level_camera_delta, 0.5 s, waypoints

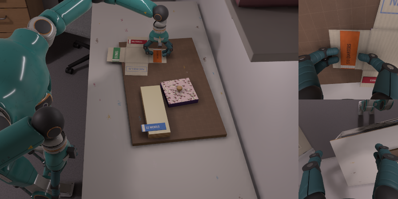R -204 841 465, 0 100 0, 10 0 100, 126, tips 0 -75 146, 12 74 147, -12 74 147. L 81 1083 1257, 0 100 -1, -100 0 1, 42, tips 0 30 130, 12 -29 131, -12 -28 131. Base. Camera 1106, 3 75 66, 100 -4 0

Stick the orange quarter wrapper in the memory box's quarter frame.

L511506499500499496499t500500500i500500500 B500500500
